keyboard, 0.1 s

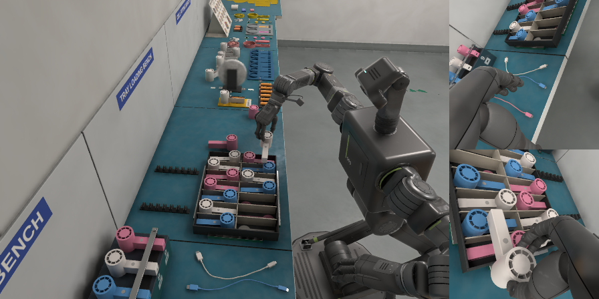R 180 811 1076, 3 100 3, -75 4 -66, 43, tips 15 17 125, 24 75 125, 6 74 125, -10 42 56, -22 42 51. L 324 705 354, 0 100 0, 70 0 -72, 96, tips 15 12 123, 21 -106 124, 4 -106 125, -13 -107 122, -28 -104 102. Base. Camera 1736, 0 64 77, 100 0 0

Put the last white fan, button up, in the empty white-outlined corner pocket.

R> a8 f1 s27 q6 l1 x15
